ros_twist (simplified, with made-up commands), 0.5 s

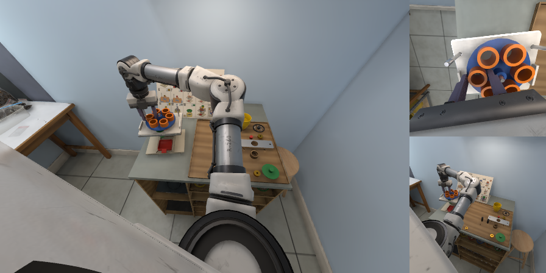R 590 475 983, 1 0 -100, 58 -81 0, 44. Base. Camera 242 33 1399, 61 28 -74, 41 -91 0

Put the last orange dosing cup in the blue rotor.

twist: {linear: {x: -0.001, y: -0.005, z: 0.057}, angular: {x: 0.00, y: 0.00, z: 0.00}}
gripper: {position: 0.043}
cmd_vel: {linear: {x: 0.000, y: 0.000}, angular: {z: 0.000}}
